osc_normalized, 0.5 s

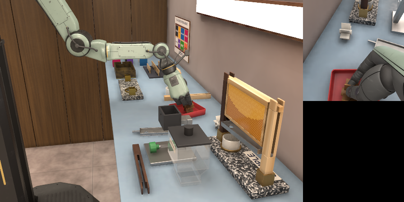R 705 -165 861, 50 32 -80, -12 -90 -43, 0, tips 20 48 148, 23 64 150, 9 54 76, -14 51 68. Camera 219 -1284 1348, 25 89 -37, 96 -27 -1

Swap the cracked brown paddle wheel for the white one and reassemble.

[0.002, -0.002, -0.006, 0.000, 0.000, 0.000, 0.99, -0.007, -0.079, 0.026, -0.013, 0.077, 0.026, 0.000, 0.000, 0.000, 0.000, 0.000, 0.000]
